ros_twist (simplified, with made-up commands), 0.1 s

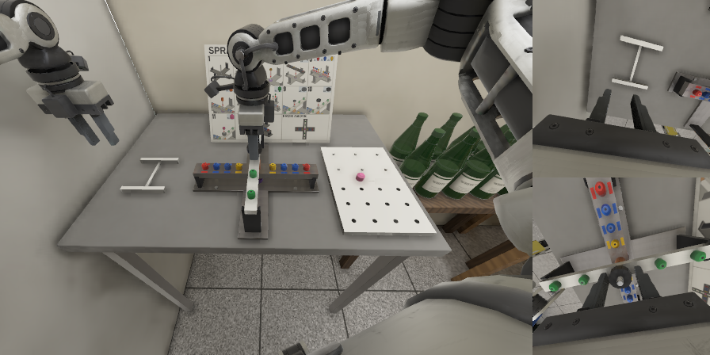R 491 -134 115, -1 0 -100, 93 -36 -1, 46. L 600 194 148, -1 0 -100, -36 -93 0, 36. Base. Head -20 46. Camera 115 -27 418, 65 -24 -72, -34 -94 0

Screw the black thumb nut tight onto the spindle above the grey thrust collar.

right_twist: {linear: {x: -0.007, y: 0.001, z: 0.000}, angular: {x: 0.00, y: 0.00, z: 0.33}}
right_gripper: {position: 0.046}
left_twist: {linear: {x: 0.000, y: 0.000, z: 0.000}, angular: {x: 0.00, y: 0.00, z: 0.00}}
left_gripper: {position: 0.036}
cmd_vel: {linear: {x: 0.000, y: 0.000}, angular: {z: 0.00}}
head: {pan: 0.00, tilt: 0.00}
